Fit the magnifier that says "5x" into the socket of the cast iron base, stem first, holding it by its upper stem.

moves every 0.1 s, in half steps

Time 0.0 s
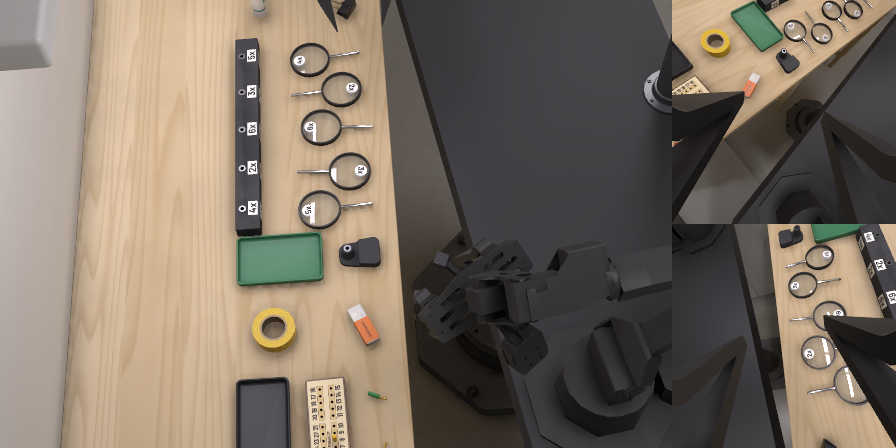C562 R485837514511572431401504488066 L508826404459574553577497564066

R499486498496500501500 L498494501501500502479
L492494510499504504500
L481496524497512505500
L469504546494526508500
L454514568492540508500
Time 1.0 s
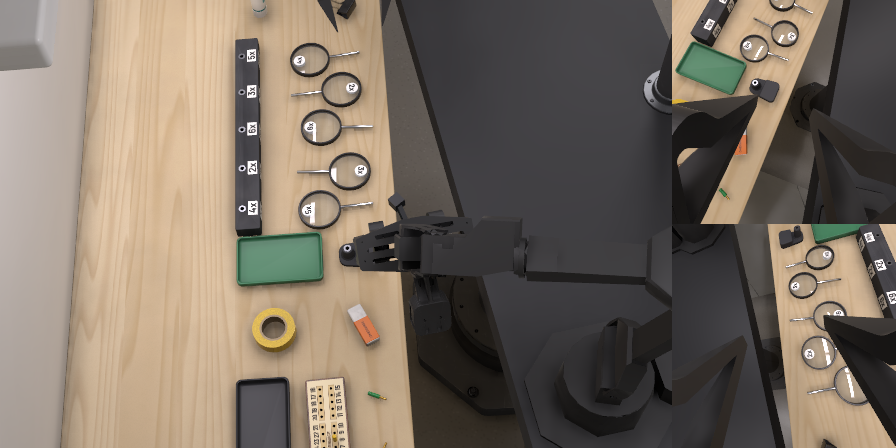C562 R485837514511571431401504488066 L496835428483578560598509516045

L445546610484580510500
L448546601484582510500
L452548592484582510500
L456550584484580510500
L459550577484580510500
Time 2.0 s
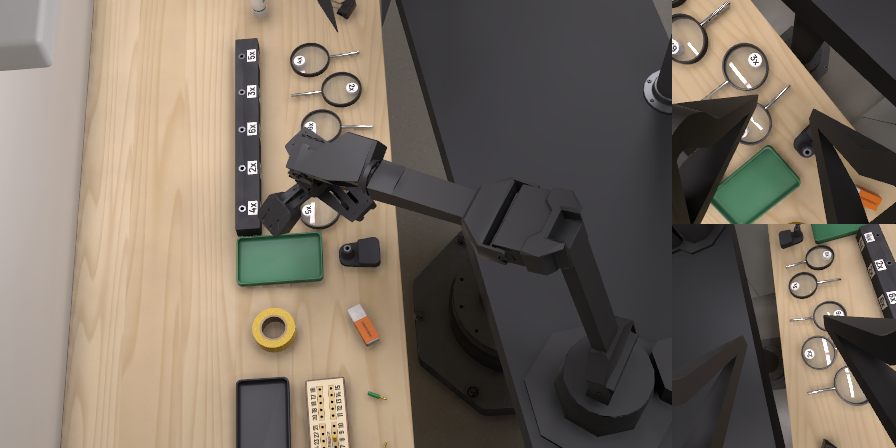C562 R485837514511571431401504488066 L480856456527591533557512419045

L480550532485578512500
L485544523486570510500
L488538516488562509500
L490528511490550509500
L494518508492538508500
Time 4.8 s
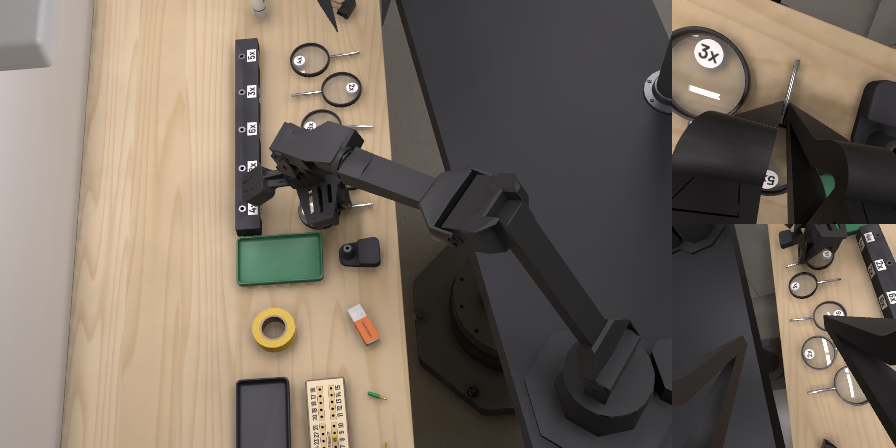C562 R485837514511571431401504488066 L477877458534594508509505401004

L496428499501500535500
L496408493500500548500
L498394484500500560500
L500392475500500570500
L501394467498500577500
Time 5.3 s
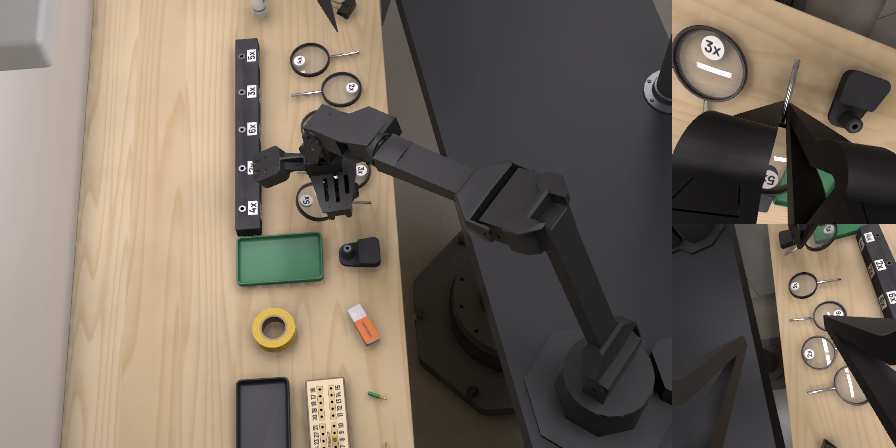C562 R485837514511571431401504488066 L477868455506600504508503400004

L501400458499500583500
L502408452497500583500
L503418448496502586500
L504430445496502584500
L504440447496504584500
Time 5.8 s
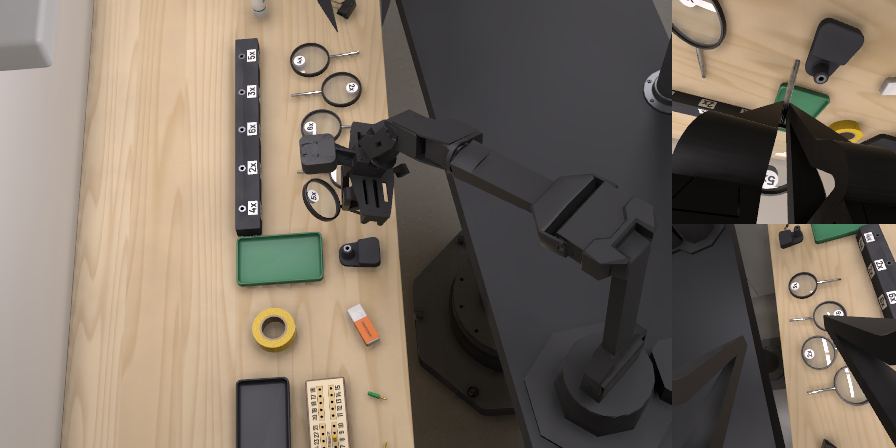C562 R485837514511571431401504488066 L478858445456590497509501400004

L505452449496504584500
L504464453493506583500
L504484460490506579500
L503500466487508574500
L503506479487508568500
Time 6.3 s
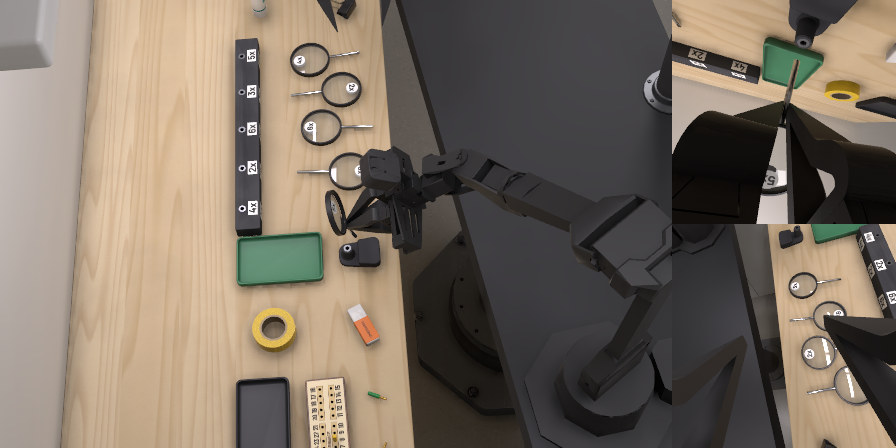C562 R485837514511571431401504488066 L478857435418557492510500401004

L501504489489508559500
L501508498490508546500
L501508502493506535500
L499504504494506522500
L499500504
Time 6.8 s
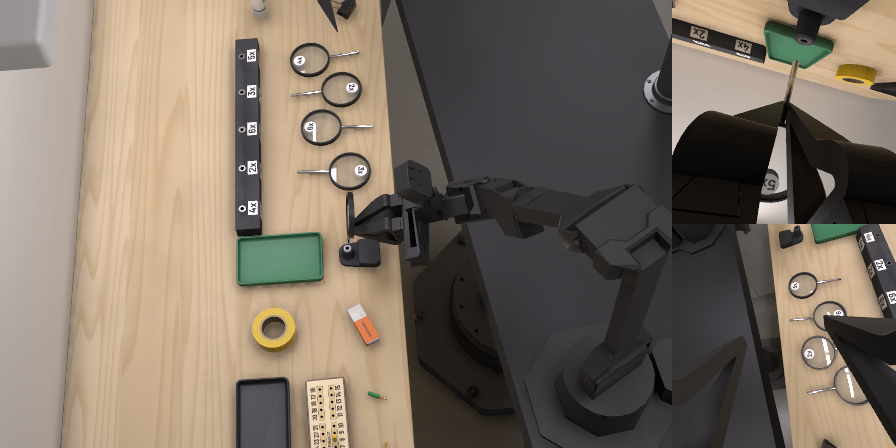C562 R485837514511571431401504488066 L478859434406534492508498400004

hold
hold
hold
L494492502503500495500
L488486503507500488500
L486488504508500485500
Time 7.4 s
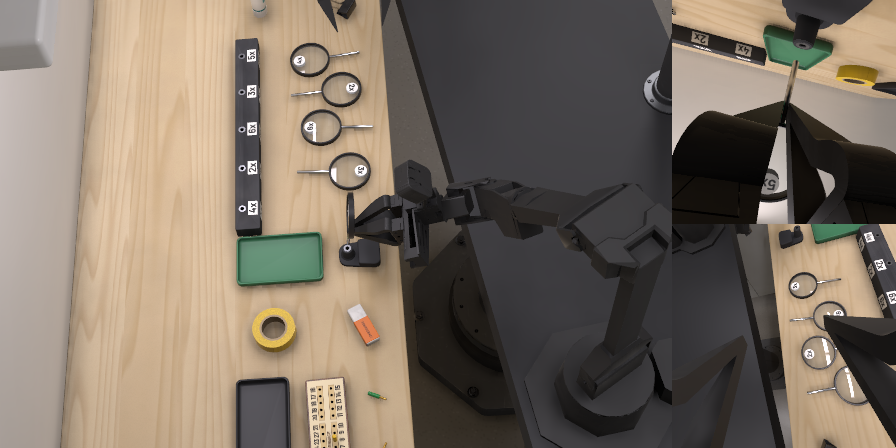C562 R485837514511571431401504488066 L478861434407536492507496400004

L486480504511500489500
L491476505511500495500
L493472504
hold
hold
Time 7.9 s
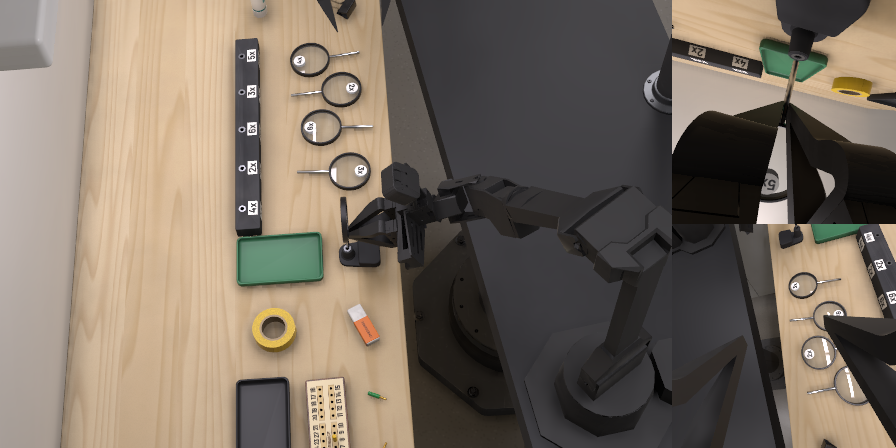C562 R485837514511571431401504488066 L477862434410544493507498400004

L494486500503500503500
L497502495501500502500
L497508495500500500500
L499514496
L498516494498500501500
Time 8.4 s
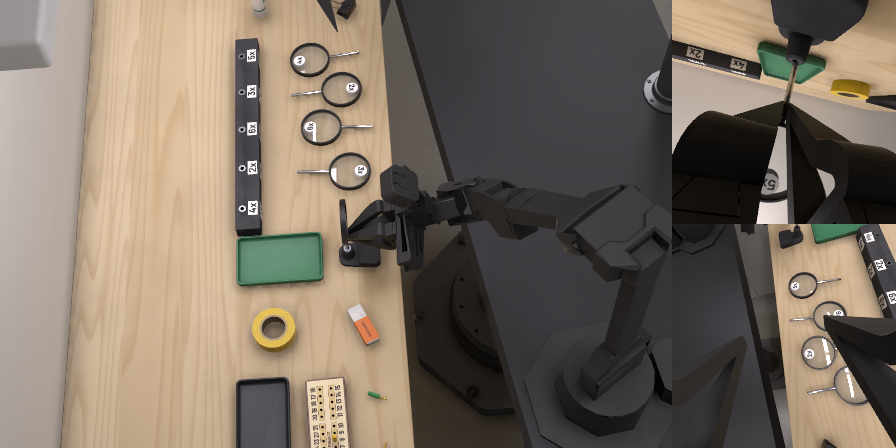C562 R485837514511571431401504488066 L477863434410544493507498400004

L498512494499498502500
hold
hold
hold
hold
L500502500
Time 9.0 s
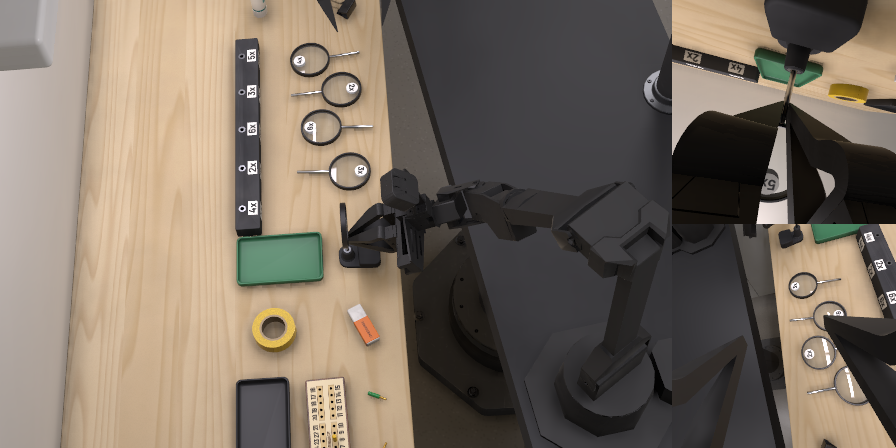C562 R485837514511571431401504488066 L477865433410543492507498400004

L501508504498502501500
L501512504
L501514502
L501516502501502502500
L500514500
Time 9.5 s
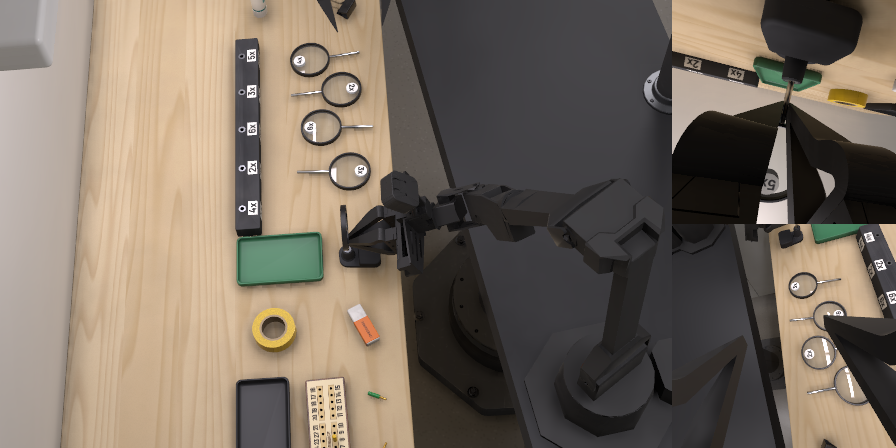C562 R485837514511571431401505488066 L477868433410544493507498400004

L500512500
L499510498
hold
L501510498
hold
hold
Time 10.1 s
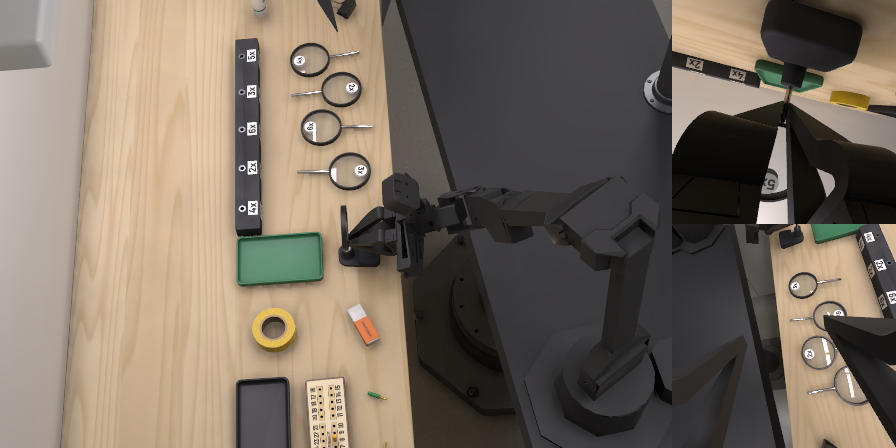C562 R485837514511571431401505488066 L476868434409542493506498400004

L501506498500500500536
L501500498
L500496500
L500492500
L509482502501500504500
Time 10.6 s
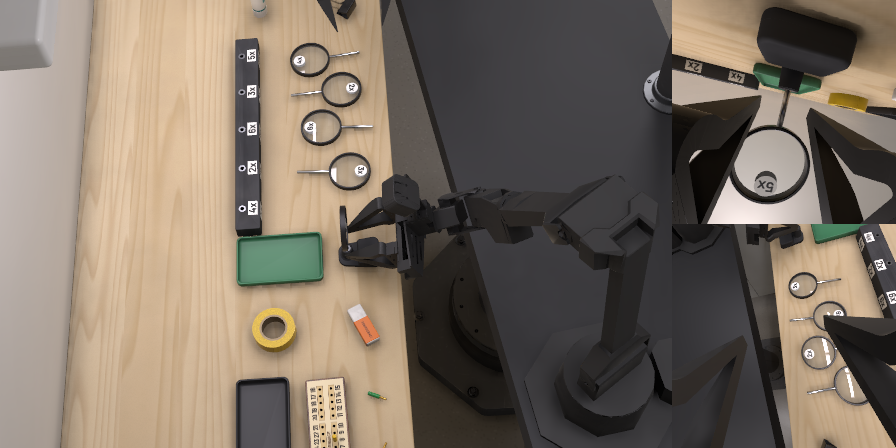C562 R485837514511571431401505488066 L477869433410543493507498400040

L521468503503502505500
L545458505
L564446506
L579434508
L586426506
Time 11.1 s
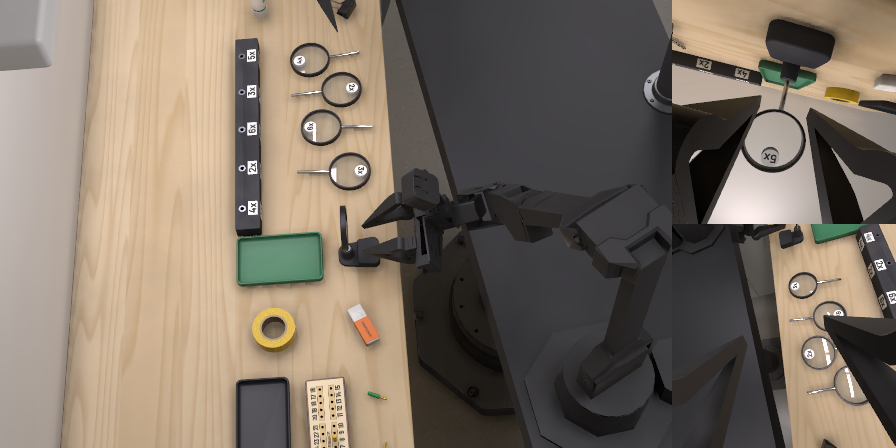C562 R485837514511571431401505488066 L485865434410542493506497400040

L581422507
L569424509507500504500
L548442508
hold
L511472503
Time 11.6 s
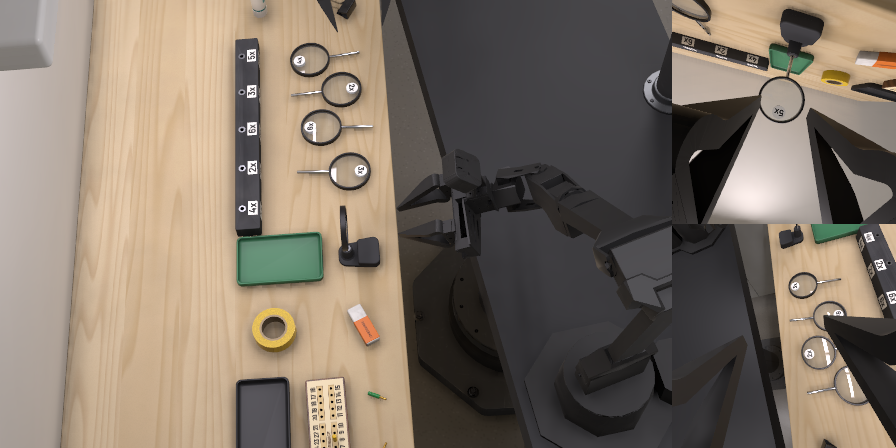C562 R485837514511571431401505488066 L497856435409542494506498400040

L503478503507500504500
hold
hold
hold
hold
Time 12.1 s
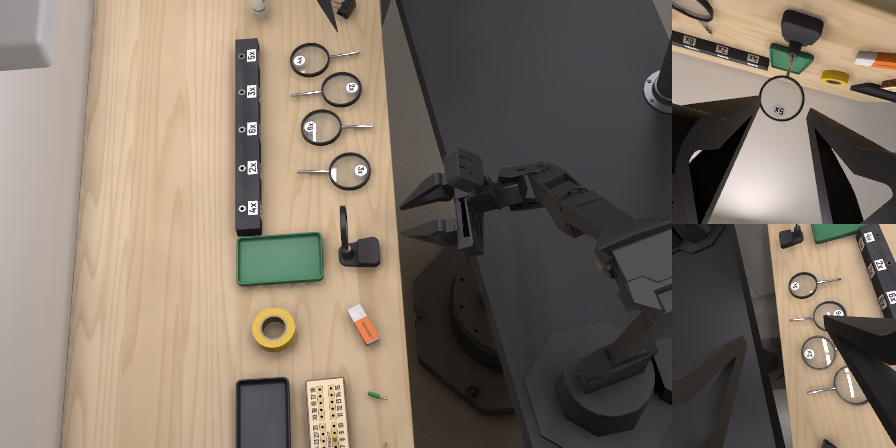C562 R485837514511571431401505488066 L497855435409542494506498400040

hold
hold
hold
hold
hold
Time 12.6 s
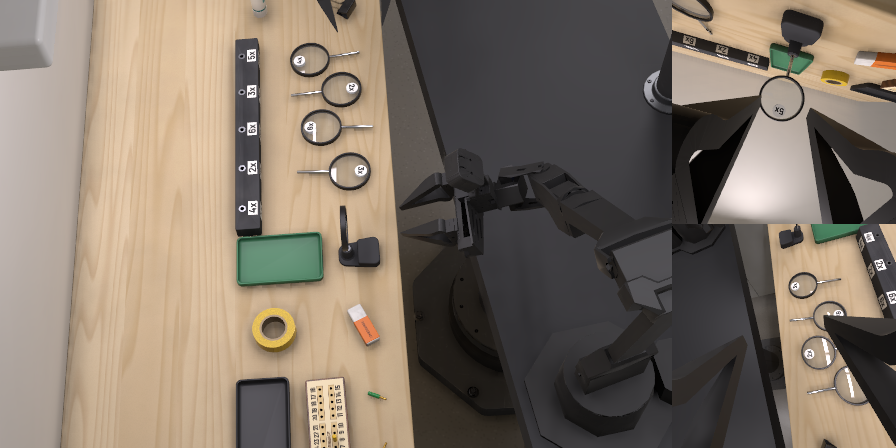C562 R485837514511571431401505488066 L497855435409542494506498400040

done
